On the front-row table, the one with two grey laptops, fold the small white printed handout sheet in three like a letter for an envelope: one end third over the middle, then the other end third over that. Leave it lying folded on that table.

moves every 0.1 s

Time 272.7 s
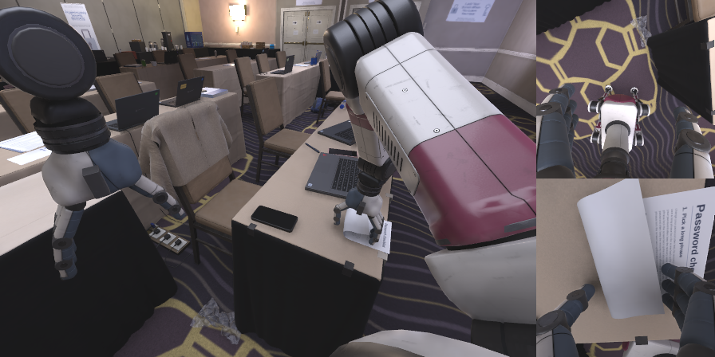C533 R566624372497600502586504449090t500448645i523554646m500556646r477558646e533504337 L447561310500600500580500560126t500576645i523426647m500426647r477426647e405497242

Ri500491501m500493501r500498501
Rm500494501r500496501
Ri500493501m500494501r500496501
Rm500494501r500495501
Rm500494500r500494500
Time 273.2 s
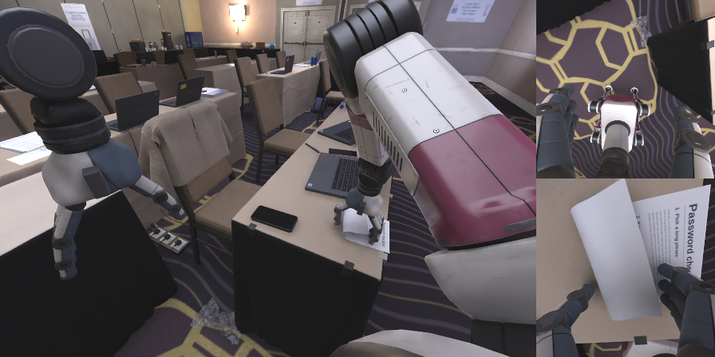C533 R567624372497600502586503449087t500448645i523550647m500552647r477556647e533504337 L447561310500600500580500560126t500576645i523426647m500426647r477426647e405497242

R500499500502499504500m500494500r500493500
R501495499503497506500t500501500m500494500r500496500
R504492498504497507500t500499500i500499500m500499500
R505491498503497506500t500504500i500499499m500498500r500499500
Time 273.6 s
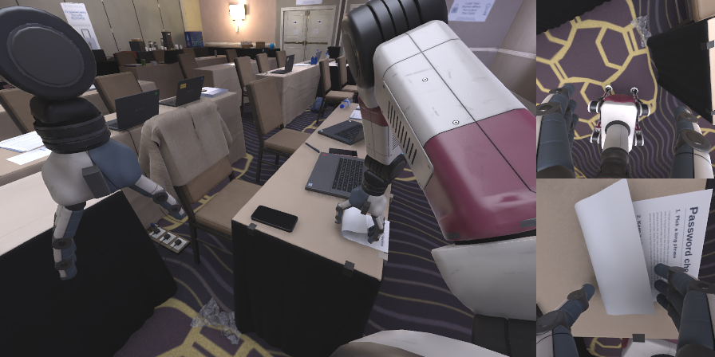C533 R567622372491599505587510452081t500448645i523546647m500547647r477551647e540499335 L447561310500600500580500560126t500576645i523426647m500426647r477426647e405497242

R506492498502498504500m500499500r500495500
R506494498502499503500t500505500i500496500m500496500
R505494498502500503500t500504500i500497500m500497500r500495500
R505495498501500503500t500504500i500495500m500495500r500495500
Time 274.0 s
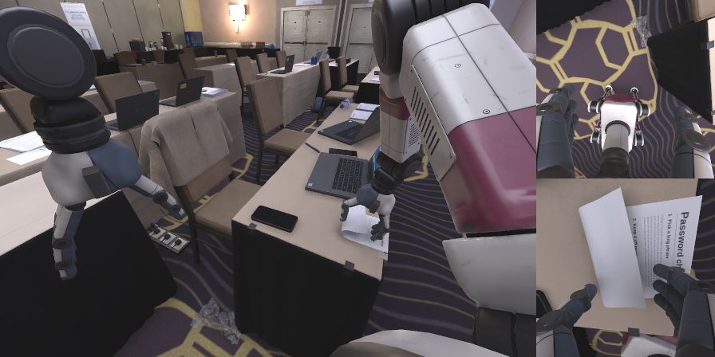C533 R569619371486599508587516454075t500452645i523544647m500544647r477546647e547496334 L447561310500600500580500560126t500576645i523426647m500426647r477426647e405497242

R505495499501500502500r500495500
R506496499501500502500t500503500i500495500m500495500r500495500
R505496499501500502500t500503500i500496500m500496500r500495500
R505496499501500503500t500504500i500495500m500495500r500495500
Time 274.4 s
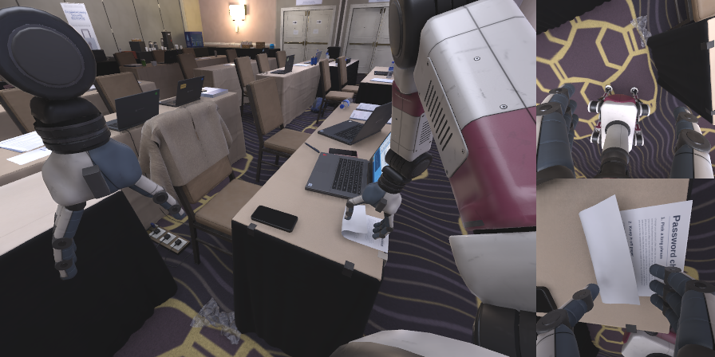C533 R571617370483598509587520454068t500455645i523540647m500540647r477542647e551494333 L447561310500600500580500560126t500576645i523426647m500426647r477426647e405497242

R504497499501500503500t500505500i500496500m500495500r500495500
R505498498501500502500t500508500i500495500m500495500r500495500
R505499498501500502500t500505500i500495500m500495500r500495500
R504499498502500502500t500505500i500495500m500495500r500495500
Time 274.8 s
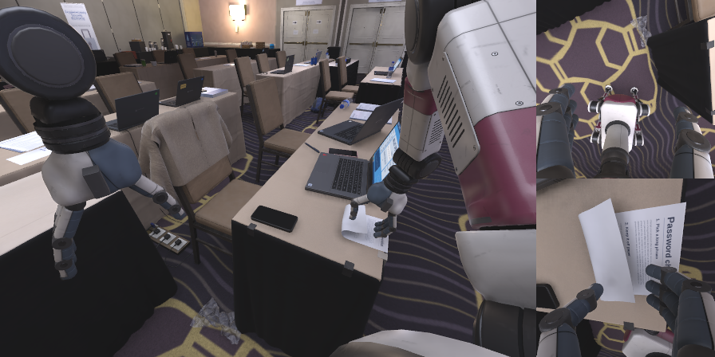C533 R573616370479597511586524455056t500461645i523534647m500534647r477535647e555493332 L447561310500600500580500560126t500576645i523426647m500426647r477426647e405497242

R504500499502500502500t500505500i500495500m500495500r500495500
R504500498501500502500t500505500i500495500m500495500r500495500
R503501498501500502500t500505500i500495500m500495500r500495500
R503501498501500503500t500505500i500495500m500495500r500495500
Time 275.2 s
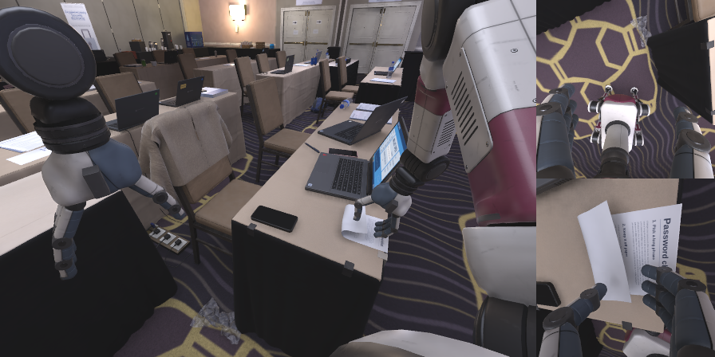C533 R575616369476596513585528455045t500466645i523529647m500529647r477530647e560492331 L447561310500600500580500560126t500576645i523426647m500426647r477426647e405497242

R504502498501500503500t500505500i500495500m500495500r500495500e505502501
R504504498501500502500t500505500i500497500m500498500r500496500e502505503
R502509499t500505500i500499500m500499500e503508505
R500513500t500502500i500502500m500502500r500501500
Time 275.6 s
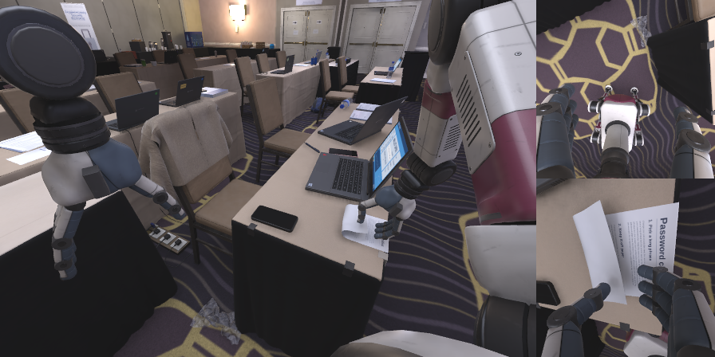C533 R576618368473595514584531456036t500471645i523525647m500525647r477525647e563494332 L447561310500600500580500560126t500576645i523426647m500426647r477426647e405497242

R499513501499500497500t500501500i500502500r500501500
R498512501497500494500t500499500i500503500m500503500r500503500
R496510502495500491500
R496509503494500488500t500497500i500503500m500503500r500503500
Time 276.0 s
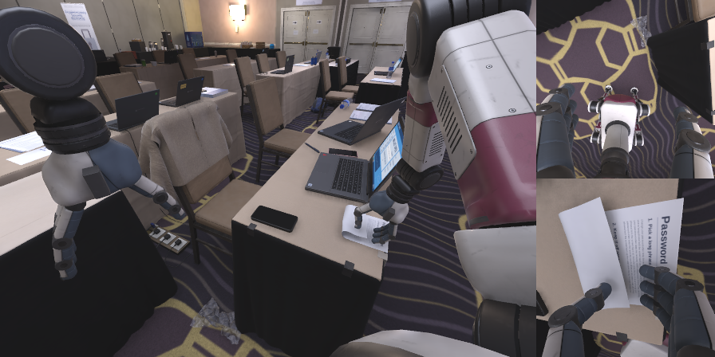C533 R575623369480597510586522455038t500471645i523527647m500527647r477527646e556498335 L447561310500600500580500560126t500576645i523426647m500426647r477426647e405497242

R495507503493500487500t500497500i500503500m500503500r500503500
R495507503493500488500t500497500i500504500m500504500r500504500
R496506502495500492500t500496500i500507501m500507501r500507501
R496505502498500496500
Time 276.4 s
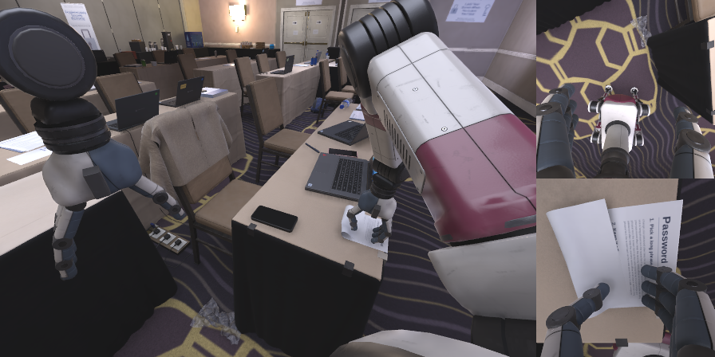C533 R574624370496600502588504454043t500469645i523529646m500529646r477529646e538504338 L447562310500600500580500560126t500576645i523426647m500426647r477426647e406497242

R497505502t500494500i500510501m500510501r500510501
R497504501500500500500t500497500i500508501m500508501r500508501
R498504501t500494500i500511500m500511500r500512500
R498504501t500496500r500509500
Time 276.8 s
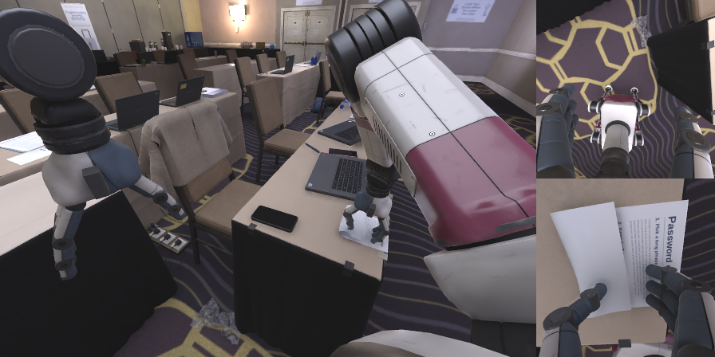C533 R573624370499600501589501454052t500465645i523535646m500535646r477535646e534505337 L447562310500600500580500560126t500576645i523426647m500426647r477426647e405497242

R498504501t500490500i500513500m500513500r500513500
R499504501t500495500i500510500m500510500r500510500
R499504500t500493500i500513500m500513500r500513500
R499504500t500492500i500512500m500512500r500513500
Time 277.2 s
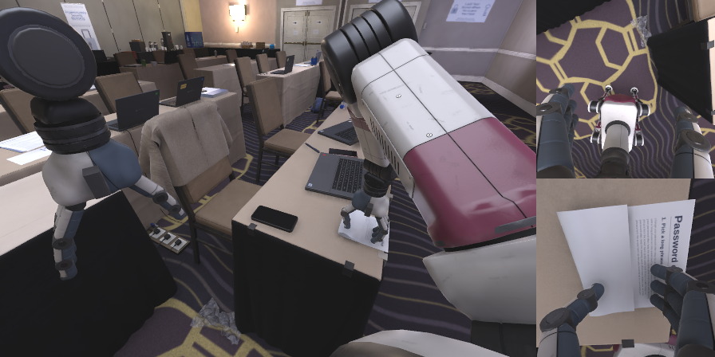C533 R571625371499600501589501454063t500462645i523542646m500542646r477541646e533505337 L447562310500600500580500560126t500576645i523426647m500426647r477426647e406497242

R500504500t500490500i500512500m500512500
R501504500500500501500t500489500
Rt500487500
Rt500486500i500507501m500507501r500507501
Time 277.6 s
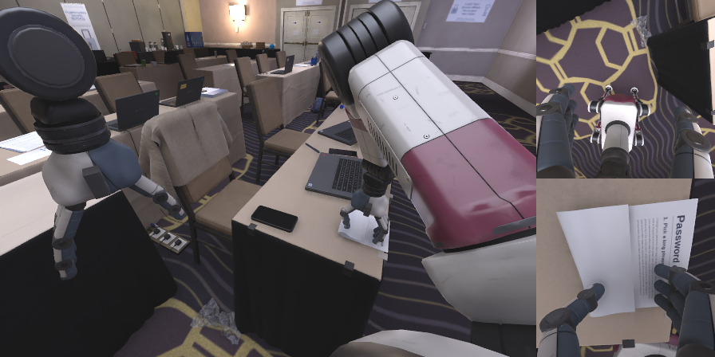C533 R571625371500600500589500454067t500462645i523546646m500546646r477548646e532506337 L447561310500600500580500560126t500576645i523426647m500426647r477426647e406497242

Rt500484500m500506501r500505501
Rt500483500i500506501r500503501
Rt500482500m500506501r500502501
R501503500502500504500t500493500i500499500m500498500r500497500
R502501499504500508500t500496500i500498500m500497500r500496500
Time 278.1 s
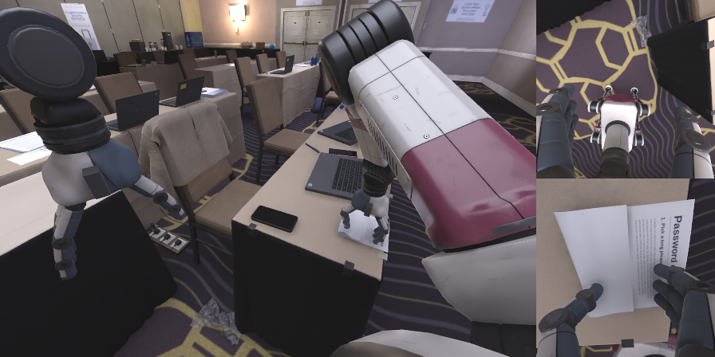C533 R571624371500600500589500454067t500460645i523545647m500544647r477547647e533505337 L447561310500600500580500560126t500576645i523426647m500426647r477426647e405497243

R503501499505500509500t500499500i500496500m500495500r500496500
R503502499504500507500i500495500r500495500
R502503499502500505500t500503500i500495500m500495500r500495500
R502503499502500504500i500495500m500495500r500495500
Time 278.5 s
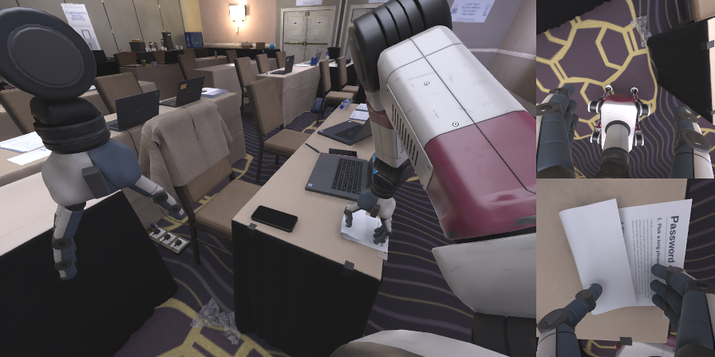C533 R573624371492600505588509454064t500459645i523541646m500540646r477543646e542502337 L447561310500600500580500560126t500576645i523426647m500426647r477426647e405497243

R502503499502500504500t500505500i500495500m500495500r500495500
R502504499t500505500i500495500m500495500r500495500
R502504499t500505500i500495500m500495500r500489501
R502504499501500503500t500505500i500495500m500495500r500495501
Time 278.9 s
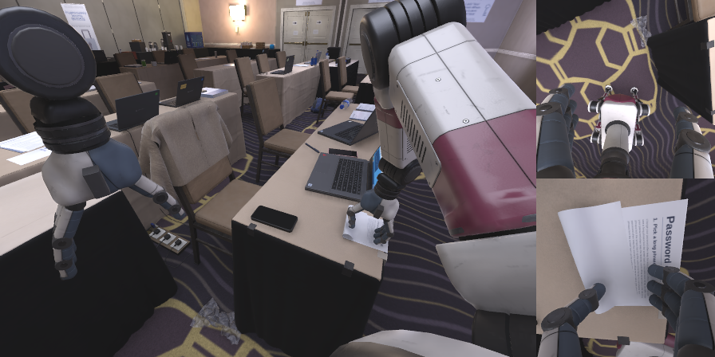C533 R574624370490599506588512454054t500464645i523537646m500536646r477539646e545501337 L447561310500600500580500560126t500576645i523426647m500426647r477426647e405497242

R502504499t500505500i500495500m500495500r500489501
R502504499t500505500i500495500m500495500r500501500
R501505500499500498500t500505500i500496500m500496500
R499507501496500492500i500496501m500496501r500503501
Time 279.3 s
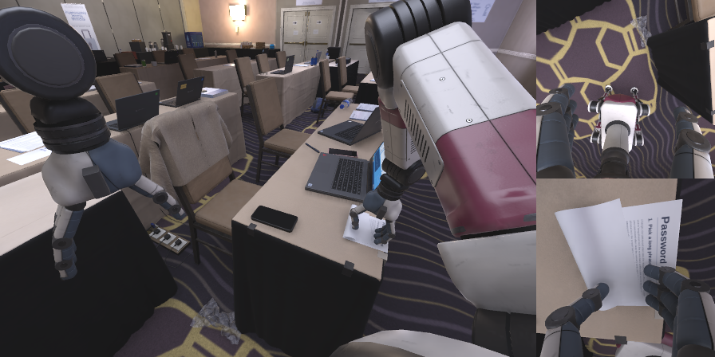C533 R575624369490599505588511454045t500469645i523532646m500531646r477534646e545501337 L447561310500600500580500560126t500576645i523426647m500426647r477426647e405497242

R498507501496500491500i500496501m500496501
Ri500496501
Rt500502500i500499500m500499500r500499500
R500505500500500501500t500505499i500498500m500498500r500497500
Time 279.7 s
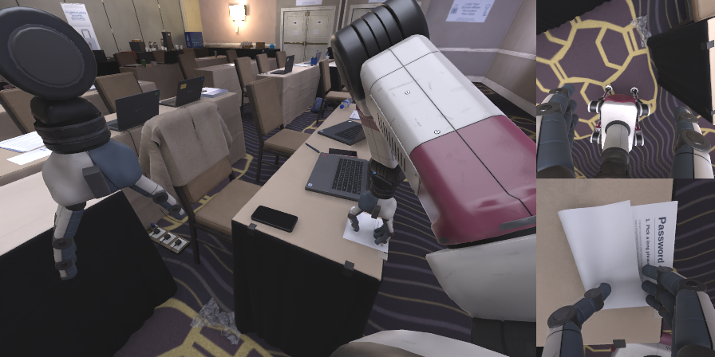C533 R575624369499600501589501454041t500471645i523530647m500529647r477535646e536504338 L447561310500600500580500560126t500576645i523426647m500426647r477426647e405497243

Rt500509498i500496499m500496499r500495500
R499504501t500509498i500496499m500495499
Ri500495499r500495500
Rt500505499i500495500m500496500r500494500
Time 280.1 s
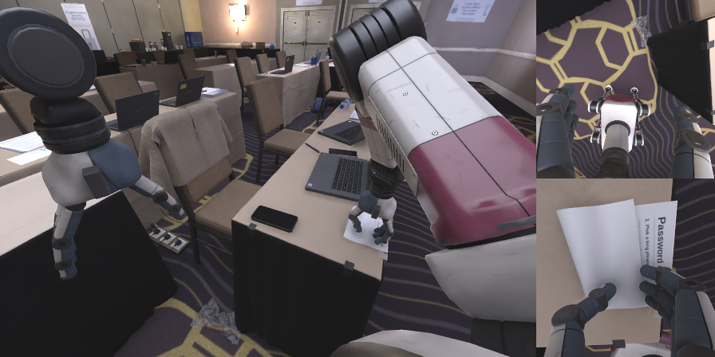C533 R575625369499600500589501454031t500478643i523528646m500526646r477534646e536505338 L447561310500600500580500560126t500576645i523426647m500426647r477426647e405497242

Rt500503500
Rt500501500i500499500
hold
R498504501t500499500
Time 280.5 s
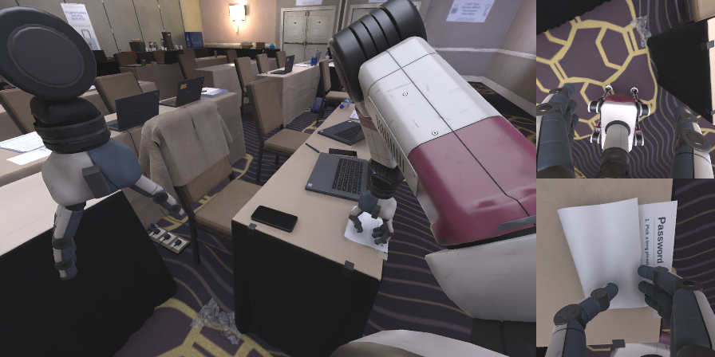C533 R575625369499600500589501454026t500481643i523525646m500524646r477534646e536505338 L447561310500600500580500560126t500576645i523426647m500426647r477426647e405497242

R497504502t500495501i500502500m500501500r500495500
R495504503t500489502i500506501m500505501r500497501
R495504503t500486502i500508501m500508501r500499501
R495504503t500487501r500496500
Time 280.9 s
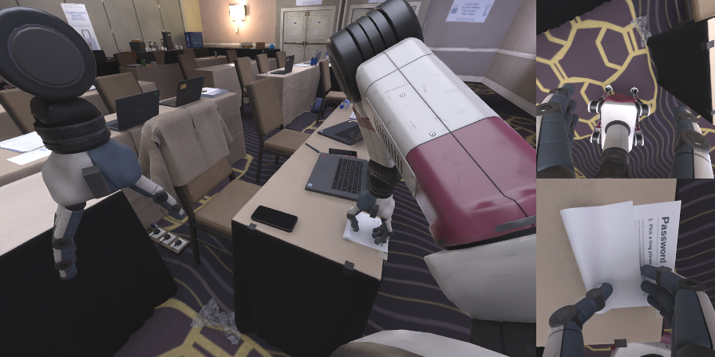C533 R574624370499600500589501454040t500471645i523530647m500529647r477538647e535505338 L447561310500600500580500560126t500576645i523426647m500426647r477426647e405497242

R495504503t500486500i500507500m500508500r500497500
R495504503t500487500i500507500m500508500
R495504503t500487500i500509500m500510500r500497500
R496504502t500487499i500511500m500512500r500497500
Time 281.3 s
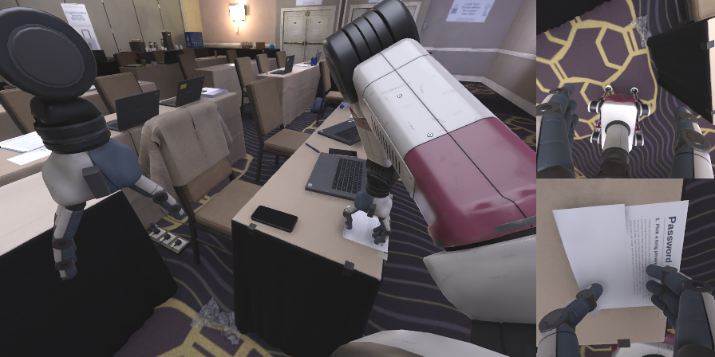C533 R573624370499600500589501454061t500458645i523537646m500536646r477544646e534505338 L447561310500600500580500560126t500576645i523426647m500426647r477426647e405497242

R496504502t500489499i500510500m500511500
R496504502t500493500i500512500m500513500r500497501
R495504503t500494500i500511500m500512500
Rr500495501
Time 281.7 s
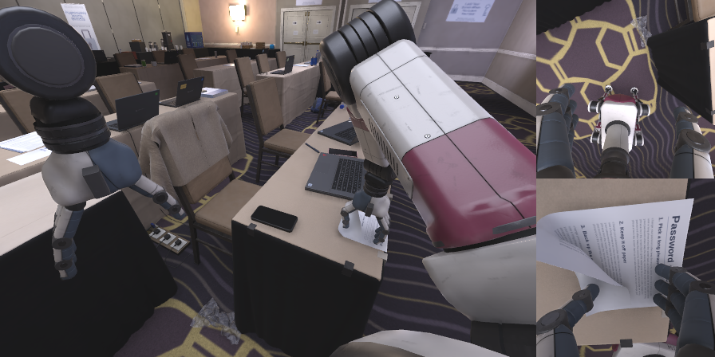C533 R572625371500600500589500454075t500455644i523547646m500547646r477546646e533506338 L447561310500600500580500560126t500576645i523426647m500426647r477426647e405497242

R497504502i500502500
R498504501501501501500t500500501i500499500m500499500r500497500
Rt500505500i500495500m500495500
Rt500509500i500494500m500492500r500495500
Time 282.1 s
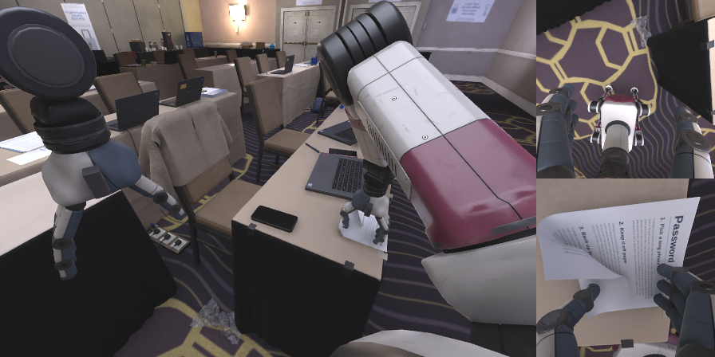C533 R571625371500600500589500454077t500456645i523549646m500550646r477546646e532506337 L447561310500600500580500560126t500576645i523426647m500426647r477426647e405497242

R498503501t500509499i500493500
Rt500508499m500493500r500493500
Ri500494500
Rt500503500m500495500r500493500
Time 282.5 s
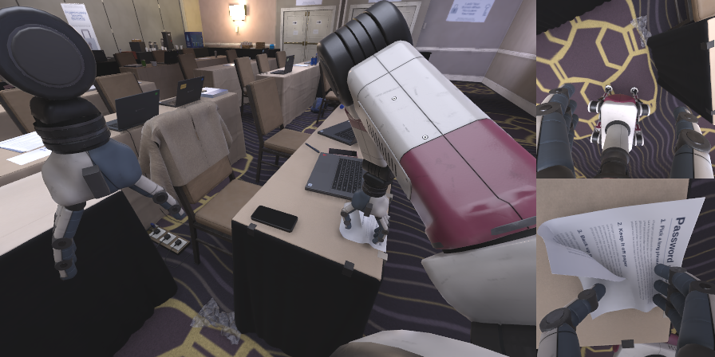C533 R571625371500600500588500453065t500464644i523546646m500546646r477545646e532506337 L447561310500600500580500560126t500576645i523426647m500426647r477426647e405497242

Rt500501500
Rt500500501
Rr500494501
Rm500496501
R500503500t500497500r500496500
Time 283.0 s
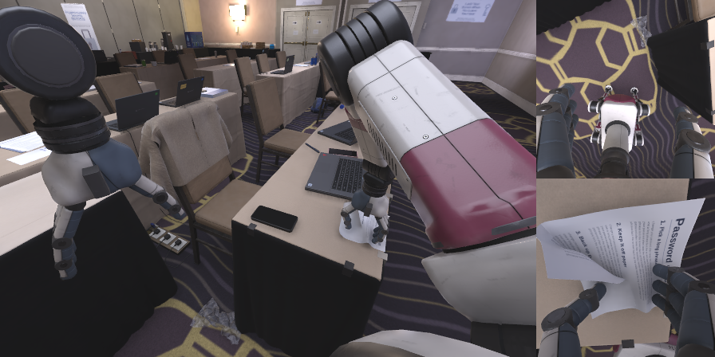C533 R571625371500600500588500453062t500464645i523544646m500544646r477544646e532506337 L447561310500600500580500560126t500576645i523426647m500426647r477426647e405497242

R501504500t500496500i500497500m500496500r500495500
R501504499t500495500m500496500r500496500
R502504499t500499500i500495500m500495500r500495500
R502504499t500502500i500499500m500499500r500499500
